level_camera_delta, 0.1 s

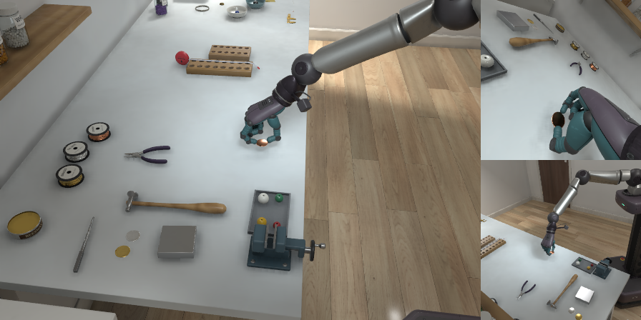R 53 719 938, 0 100 0, -99 0 -13, 18, tips 17 20 107, 18 62 108, 6 45 64, -10 42 58, -22 41 52. Camera 748, 0 64 77, 100 0 0

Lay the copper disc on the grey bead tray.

R500498498500500500484t500502499i500495498m500500500r500500500l500500500
